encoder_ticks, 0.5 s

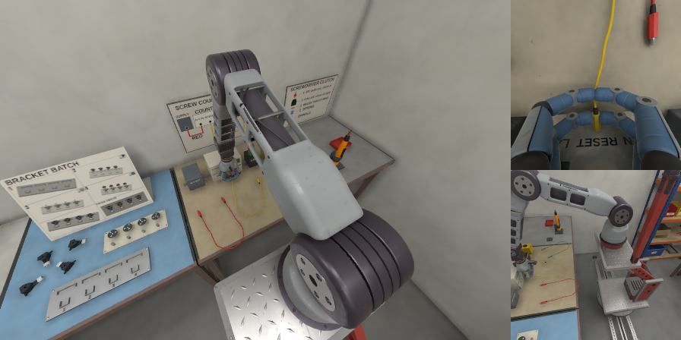R joints -1 67 89 1 24 -89, 775 12 31, -2 0 -100, 2 100 0, 0, tips 18 -7 131, 18 5 130, -18 11 129, -18 -11 129. Torso joints 555. Base. Head -27 49. Camera 187 155 773, 59 -30 -75, -45 -89 0
2036,2813,3066,2054,2326,1040,0,18,-7,131,18,5,130,-18,11,129,-18,-11,129,555,0,0,2048,1742,2604

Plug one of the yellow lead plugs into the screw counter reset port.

2037,2810,3071,2055,2316,1040,0,18,11,115,18,-23,106,-18,-16,109,-18,15,109,555,0,0,2048,1743,2604
